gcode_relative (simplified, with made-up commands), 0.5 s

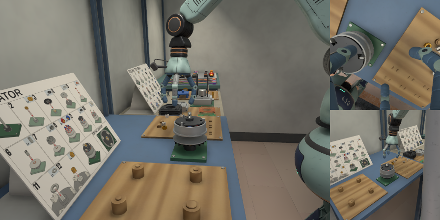R 463 72 147, -1 16 -99, 33 -93 -15, 94, tips 0 -60 147, 46 27 147, -46 26 147. Base. Camera 97 789 342, 48 -83 -27, -87 -49 -4

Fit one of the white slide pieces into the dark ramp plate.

G91 G1 X42.6 Y-36.5 Z-33.8 A7.0 B1.5 C-7.6 S55.4
M100 (thumb) 0.0 13.9 0.0
M100 (index) -15.8 -8.7 0.0
M100 (middle) 15.9 -8.8 0.0
